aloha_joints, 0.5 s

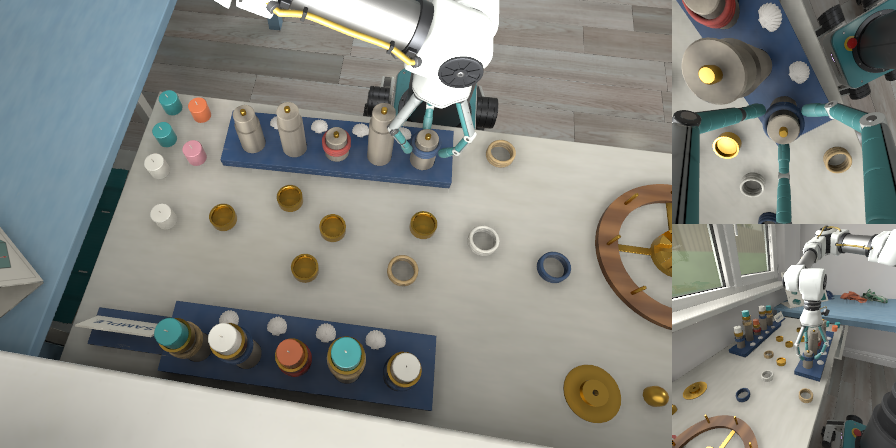R joints 110 32 -116 125 -92 68 150, 355 -57 79, 0 0 -100, -51 86 0, 51, tips 0 -32 199, 27 16 199, -28 16 199. Torso joints 261. Base. Camera 812 -128 779, -38 -8 -92, -14 99 -3
[1.927, 0.564, -2.032, 2.189, -1.598, 1.187, 2.621, 0.29, 0.000, -0.032, 0.199, 0.027, 0.016, 0.199, -0.028, 0.016, 0.199, 0.261, 0.000, 0.000, 0.000]

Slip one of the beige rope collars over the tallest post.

[1.998, 0.525, -1.963, 2.190, -1.478, 1.230, 2.606, 0.37, 0.000, -0.038, 0.200, 0.034, 0.020, 0.199, -0.033, 0.019, 0.199, 0.265, 0.000, 0.000, 0.000]
